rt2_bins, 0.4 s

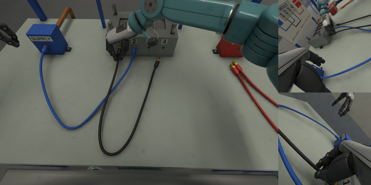R 552 94 55, 4 15 -99, 0 99 15, 4, tips 18 34 126, 27 52 126, 7 53 126. L 449 420 166, 0 0 -100, -65 76 0, 96, tips 15 12 123, 21 -104 125, 4 -107 125. Base. Head 1 59. Camera 167 1 419, 52 1 -86, 2 -100 0

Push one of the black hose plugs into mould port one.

0 135 127 128 128 128 128 255 128 128 128 128 128 128 128 128 128 128 128 128 128 128 128 0 128 128 128 128 128 128 128 128 128 128 128 128 128 128
